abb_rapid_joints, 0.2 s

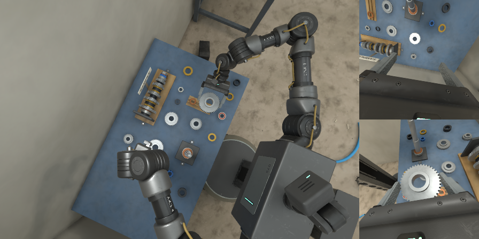R joints 103 71 -112 120 -40 32 -124, 416 -261 203, -5 76 -65, 100 6 0, 100. L joints 135 0 -126 70 -74 54 153, 572 95 404, 0 0 -100, 0 100 0, 110. Torso joints 713. Camera 467 -16 1231, 5 -10 -99, -91 -41 0
T_ROB_R: MoveAbsJ [102.8,70.8,-111.5,120.3,-40.5,31.7,-123.6], vmax, fine, tool0;
T_ROB_R: g_MoveTo 100.3;
T_ROB_L: MoveAbsJ [134.6,-0.1,-126.4,70.1,-74.4,53.5,152.7], vmax, fine, tool0;
T_ROB_L: g_MoveTo 110.0;
Set_torso [712.9];

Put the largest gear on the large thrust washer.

T_ROB_R: MoveAbsJ [104.9,65.7,-107.2,123.8,-40.0,31.3,-115.8], vmax, fine, tool0;
T_ROB_R: g_MoveTo 87.9;
T_ROB_L: MoveAbsJ [134.6,0.2,-126.2,70.5,-74.4,53.3,152.9], vmax, fine, tool0;
